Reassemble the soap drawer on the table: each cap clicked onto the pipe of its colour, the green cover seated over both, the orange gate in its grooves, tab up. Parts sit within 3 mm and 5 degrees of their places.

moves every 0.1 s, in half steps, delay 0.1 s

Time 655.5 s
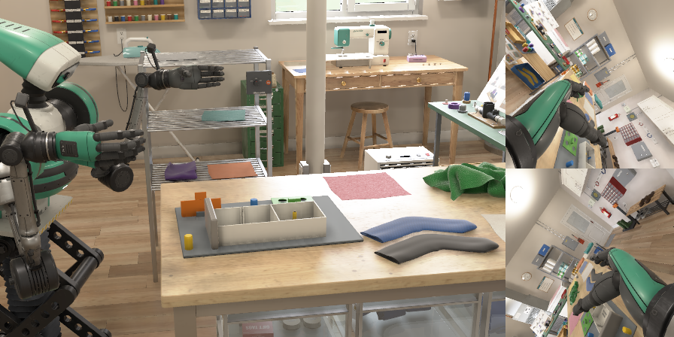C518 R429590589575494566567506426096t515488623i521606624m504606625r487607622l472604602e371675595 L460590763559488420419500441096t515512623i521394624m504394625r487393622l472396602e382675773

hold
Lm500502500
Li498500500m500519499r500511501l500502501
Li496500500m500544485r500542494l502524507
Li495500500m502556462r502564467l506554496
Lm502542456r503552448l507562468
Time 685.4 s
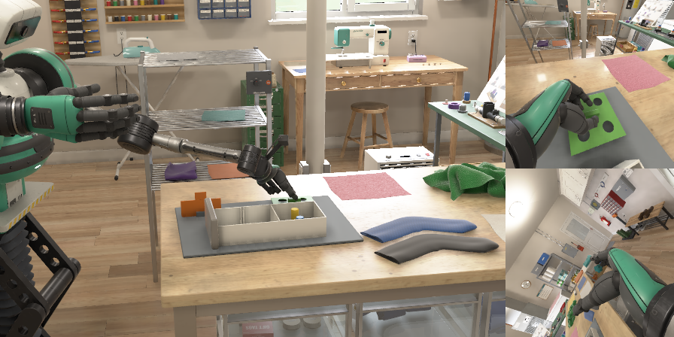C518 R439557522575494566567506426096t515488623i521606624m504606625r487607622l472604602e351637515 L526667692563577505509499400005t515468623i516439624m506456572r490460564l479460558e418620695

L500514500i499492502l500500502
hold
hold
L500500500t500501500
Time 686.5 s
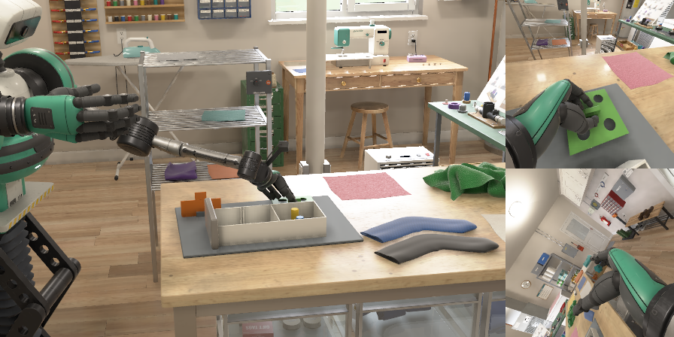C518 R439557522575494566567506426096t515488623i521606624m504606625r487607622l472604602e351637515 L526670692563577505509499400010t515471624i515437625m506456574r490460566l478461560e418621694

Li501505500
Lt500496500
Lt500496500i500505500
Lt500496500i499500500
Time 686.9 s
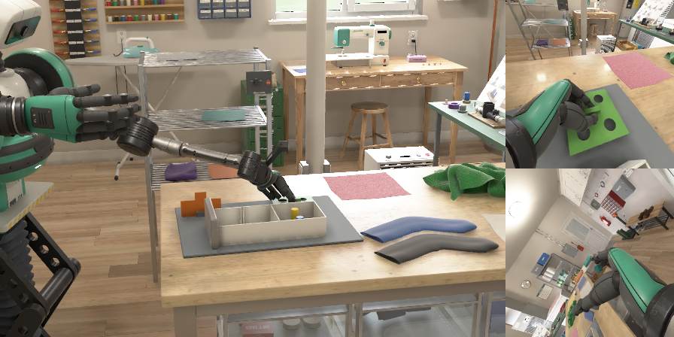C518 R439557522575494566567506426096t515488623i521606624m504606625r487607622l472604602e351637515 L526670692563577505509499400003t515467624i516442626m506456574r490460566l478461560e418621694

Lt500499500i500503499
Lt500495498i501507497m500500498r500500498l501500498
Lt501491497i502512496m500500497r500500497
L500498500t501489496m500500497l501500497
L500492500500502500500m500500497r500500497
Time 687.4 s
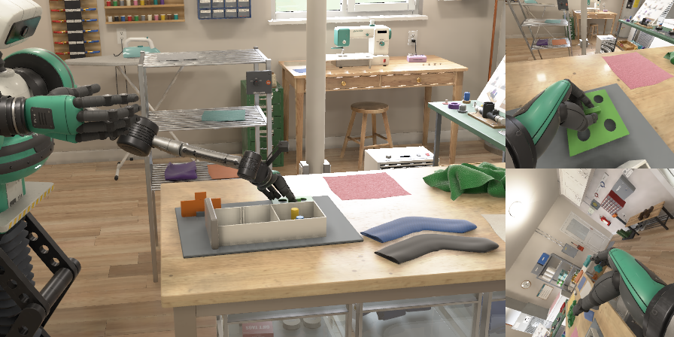C518 R439557522575494566567506426096t515488623i521606624m504606625r487607622l472604602e351637515 L526670692563577505509499400001t515466624i516444625m506456572r490460564l479461558e418621694

L500482500500504500500m500500497r500500497l501500497
L500472502500516500500i502511496m500500497
L500464502500528498500m500500497r500500497l500500498
L498454502500536496500m500500497l500500498e470490569
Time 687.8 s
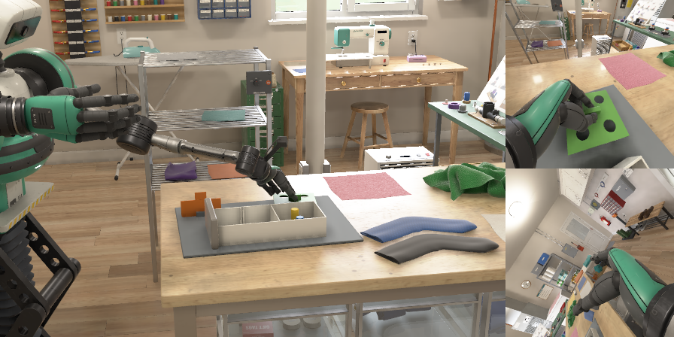C518 R439557521575494566567506426096t515488623i521606624m504606625r487607622l472604602e351637515 L526664692564577498498499400001t515466624i516443625m507456568r490460561l479461555e415621700

L500446498500538498500e472482567
L500440492500540498500m500500497r500499497l500499498e474478561
L502434486500540498500
L501432478500540496500
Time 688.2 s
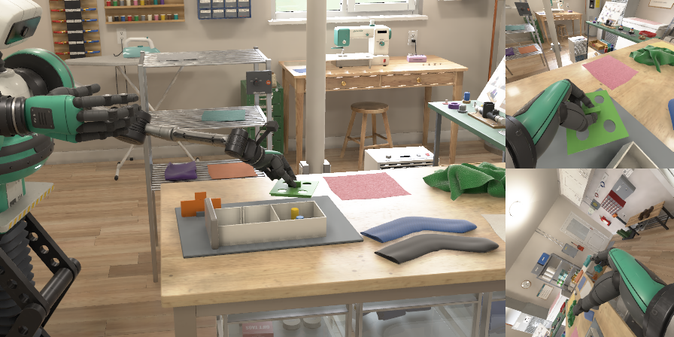C518 R439557522575494566567506426096t515488623i521606624m504606625r487607622l472604602e351637515 L526654691563576483474500403001t515466624i516444625m507456565r490460558l479460553e411618710

L501436470500540498500m500499498r499499499l500499499
L503444460500540498500
L504452452500540498500
L502468442500540498500r500498499l500499499
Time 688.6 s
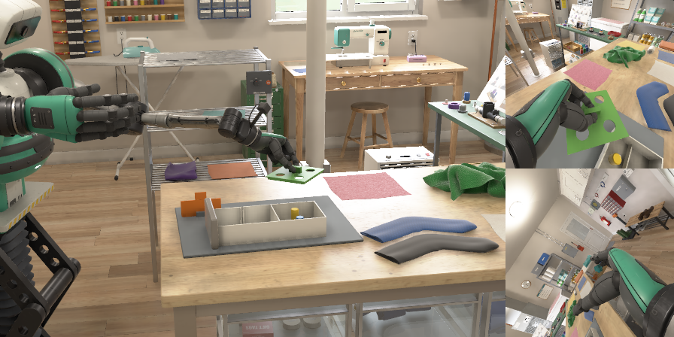C518 R439557522575494566567506426096t515488623i521606624m504606625r487607622l472604602e351637515 L526641682556575464444501417001t515466624i516444625m507455563r490459557l478459552e408613718

L502480436500538496500e502488506
L502494432498538496500
L504506434498540498500
L504520436500540498500
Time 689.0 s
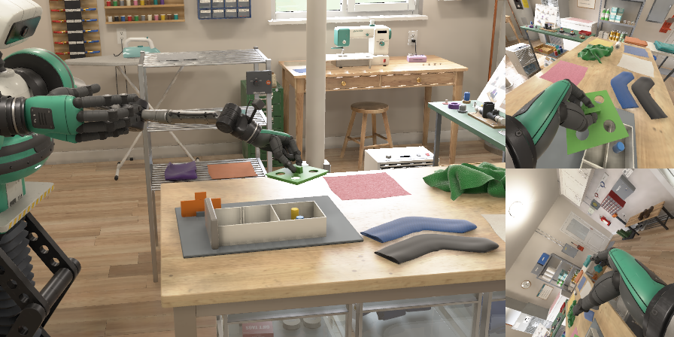C518 R439557522575494566567506426096t515488623i521606624m504606625r487607622l472604602e351637515 L525638669547574451426503433001t515466624i516444625m507455563r490457556l478458551e409611719

L504528442500540498500
L502536450500538498500
L503540458500538498500
L503538474500538496500
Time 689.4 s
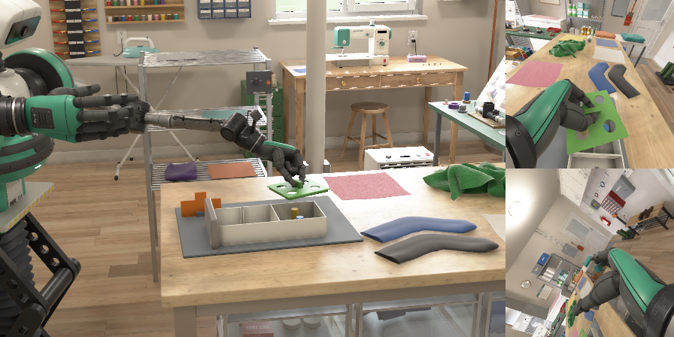C518 R439557522575494566567506426096t515488623i521606624m504606625r487607622l472604602e351637515 L525645656532574440410504457001t515466624i516444625m507455563r490457556l478458551e411612716

L504532486500538496500
L504524496500530498500
L504514500500522498500
L500508502500514500500
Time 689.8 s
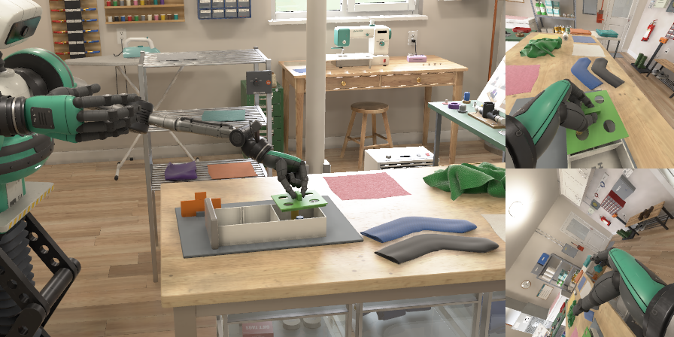C518 R439557522575494566567506426096t515488623i521606624m504606625r487607622l472604602e351637515 L525651653518573434402506480001t515466624i516444625m507455563r490457556l478458551e413611713

L500504500500508500500
Le502494500
hold
hold
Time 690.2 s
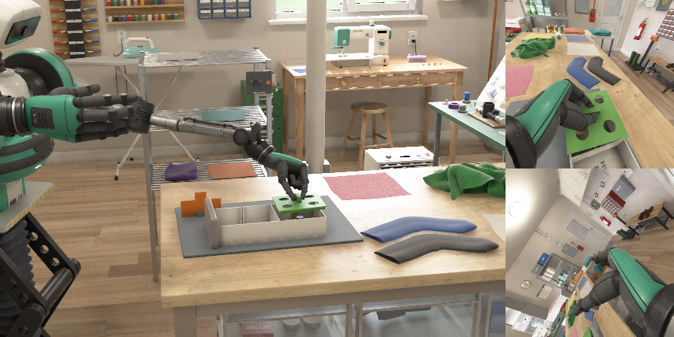C518 R439557522575494566567506426096t515488623i521606624m504606625r487607622l472604602e351637515 L525651653515573433401506485001t515466624i516444625m507455563r490457556l478458551e414611712

hold
L498510500500494500500
L496518498500488498500
L496518498
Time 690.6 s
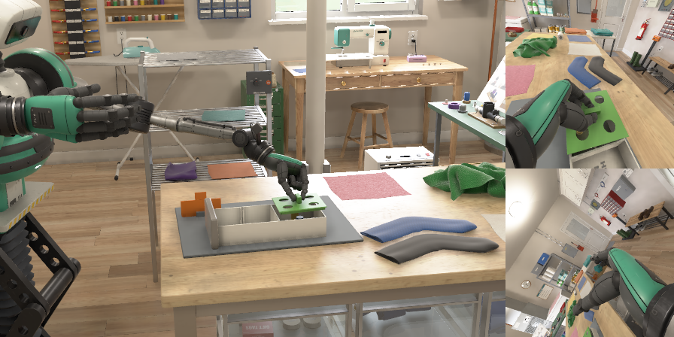C518 R439557522575494566567506426096t515488623i521606624m504606625r487607622l472604602e351637515 L525654653518573434402507481001t515466624i516444625m507455563r490457556l478458551e413611713

L498510500
L496506502
L492504504500500502500
L494504504502498504500
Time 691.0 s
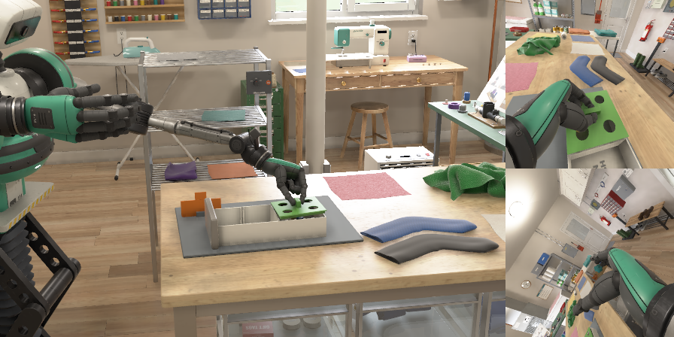C518 R439557522575494566567506426096t515488623i521606624m504606625r487607622l472604602e351637515 L524655653519573434402507480001t515466624i516444625m507455563r490457556l478458551e413612713

L500506502506498508500
L502510500508500510500
L500510500506500510500
L500506500
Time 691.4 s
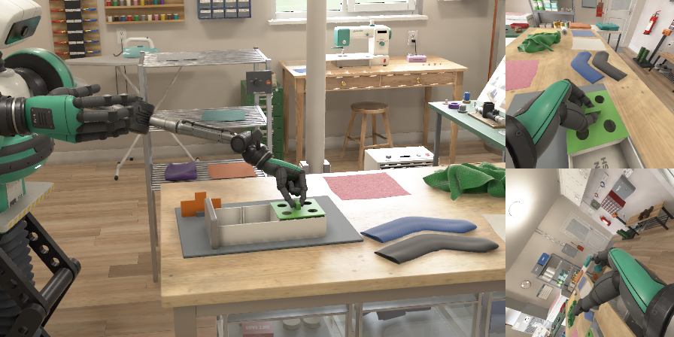C518 R439557521575494566567506426096t515488623i521606624m504606625r487607622l472604602e351637515 L525657653515577437402502479001t515465624i516443625m507455563r490457556l478458551e414611712

L500504502
hold
hold
hold
L500502502t501493498i501508497
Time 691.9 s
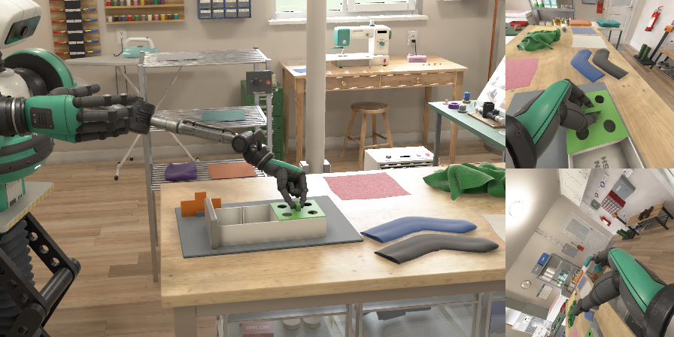C518 R439557521575494566567506426096t515488623i521606624m504606625r487607622l472604602e351637515 L525658653514577438402501479001t515465624i516443625m507455563r490457556l478458551e415611711

Lt500497499i500503499
Lt500501500i500499500
Lt500501500i500498500
Lt500502500i500498500
Lt499502500i500498500
Lt498506500i499493500m500500502r500501501l500501501
Lt498508500m500499504r500500503l500500503
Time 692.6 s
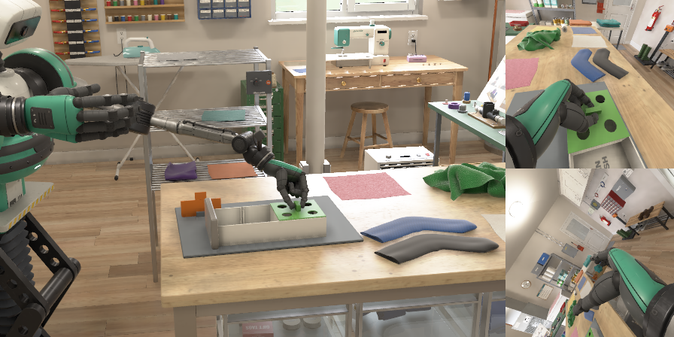C518 R439557522575494566567506426096t515488623i521606624m504606625r487607622l472604602e351637515 L525658653514577438402501479005t516468624i516440625m507455563r490457556l478458551e415611711

Lt498509501m500501506r500501504l500501504
Lt498507501m500503506r500503504l501502506
L500500498t498506501m500502505r500502506
Lm499500505r500500504l500501502e498512494
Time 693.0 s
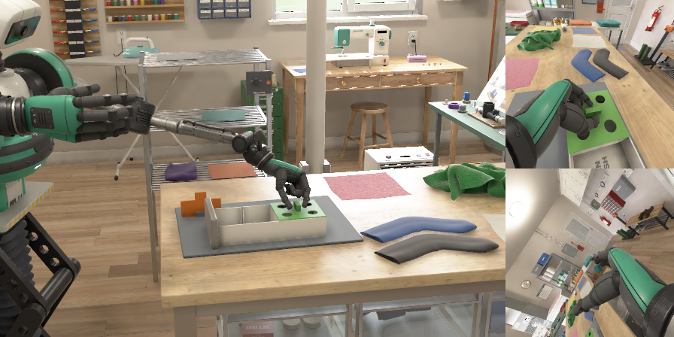C518 R439557522575494566567506426096t515488623i521606624m504606625r487607622l472604602e351637515 L525658653514577438402501479014t516475624i515434625m507457570r490460562l478460557e415611711

L498502496m500500502r500500504l500500502e494528486
Lm500500502e489538480
L498504498502502500500e491540476
L500504498t498501500m500499501r500500501e491540472
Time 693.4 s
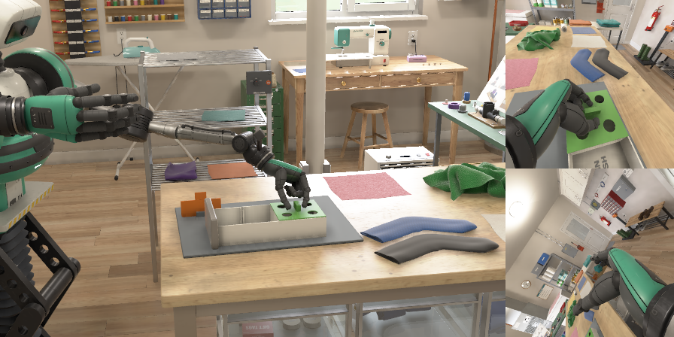C518 R439557522575494566567506426096t515488623i521606624m504606625r487607622l472604602e351637515 L525657653514577438402501480016t515477624i515434625m507457573r490460565l478460559e413618708

L500504498e491538470
Lt498500500l501501501e491536466
L500504496e493536464
L498506496500500502500t498500500e493534460
